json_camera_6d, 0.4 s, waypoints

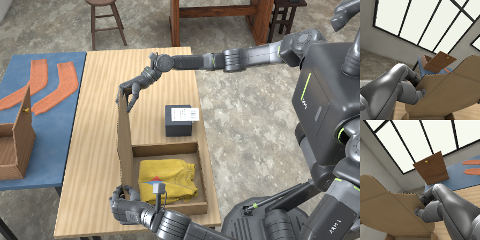R -191 -40 1201, -10 95 -31, -99 -8 7, 0, tips 15 40 125, 22 53 125, 3 54 125, -13 55 122, -27 51 109. L -163 200 973, -24 -34 91, 96 -19 18, 0, tips 15 -38 124, 20 -51 125, 5 -52 125, -13 -53 122, -28 -49 109. Base. Camera 1088, 0 -69 -73
{"right": {"position": [-0.191, -0.040, 1.201], "rotation": [-0.044, -0.313, -0.949, -0.994, -0.078, 0.072], "gripper": 0.000, "thumb": [0.015, 0.040, 0.125], "index": [0.022, 0.053, 0.125], "middle": [0.003, 0.054, 0.125], "ring": [-0.013, 0.055, 0.122], "little": [-0.027, 0.051, 0.109]}, "left": {"position": [-0.163, 0.200, 0.973], "rotation": [-0.110, -0.920, -0.377, 0.965, -0.190, 0.182], "gripper": 0.000, "thumb": [0.015, -0.038, 0.124], "index": [0.020, -0.051, 0.125], "middle": [0.005, -0.052, 0.125], "ring": [-0.013, -0.053, 0.122], "little": [-0.028, -0.049, 0.109]}, "base": [0.000, 0.000, 0.000]}

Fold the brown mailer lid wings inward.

{"right": {"position": [-0.184, -0.041, 1.201], "rotation": [-0.114, -0.322, -0.940, -0.963, -0.197, 0.184], "gripper": 0.001, "thumb": [0.016, 0.055, 0.119], "index": [0.021, 0.045, 0.122], "middle": [0.004, 0.050, 0.123], "ring": [-0.012, 0.052, 0.121], "little": [-0.027, 0.051, 0.109]}, "left": {"position": [-0.155, 0.200, 0.975], "rotation": [-0.183, -0.901, -0.394, 0.909, -0.308, 0.281], "gripper": 0.000, "thumb": [0.016, -0.050, 0.120], "index": [0.020, -0.044, 0.122], "middle": [0.005, -0.048, 0.123], "ring": [-0.012, -0.050, 0.121], "little": [-0.028, -0.049, 0.109]}, "base": [0.000, 0.000, 0.000]}
